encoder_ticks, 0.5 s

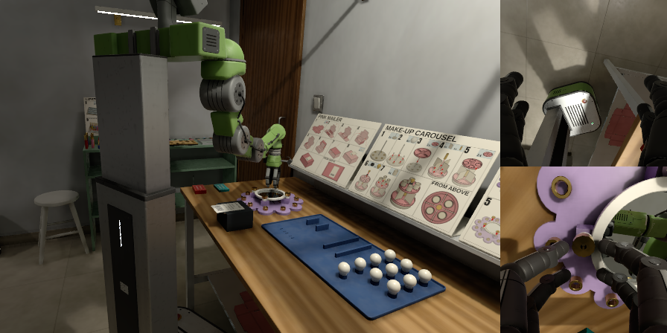R joints -13 23 33 45 135 127 -52, 601 -75 71, 0 0 -100, -94 -35 0, 30, tips 18 -23 147, 18 23 147, -18 23 146, -18 -23 146. L joints 63 -17 80 52 116 152 -144, 269 564 150, 0 0 -100, 95 -31 0, 126, tips 18 74 147, 18 -74 147, -18 -74 147, -18 74 147. Torso joints 709. Base. Camera -663 -861 539, 78 57 -25, 60 -80 4
1898,2314,2429,2555,3586,3488,1457,30,18,-23,147,18,23,147,-18,23,146,-18,-23,146,2762,1856,2956,2635,3372,3778,404,126,18,74,147,18,-74,147,-18,-74,147,-18,74,147,709,0,0,2048

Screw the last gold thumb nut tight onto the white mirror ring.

1912,2231,2562,2493,3597,3468,707,31,18,-23,147,18,23,147,-18,23,146,-18,-24,146,2762,1856,2956,2635,3372,3778,405,126,18,74,147,18,-74,147,-18,-74,147,-18,74,147,709,0,0,2048
